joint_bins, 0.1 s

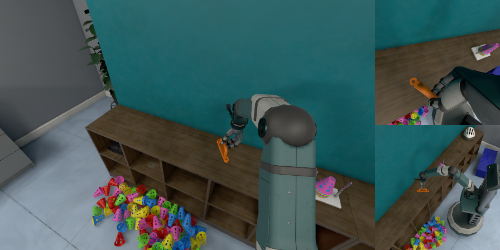R joints 2 36 88 55 83, 622 17 211, -4 60 -80, 9 -80 -60, 9, tips 15 32 125, 21 56 126, 4 57 125. Torso joints 515. Base. Camera 25 177 834, 76 4 -65, 5 -100 0

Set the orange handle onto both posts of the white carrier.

133 125 133 125 135 0 128 128 128 128 128 128 128 128 128 128 128 128 128
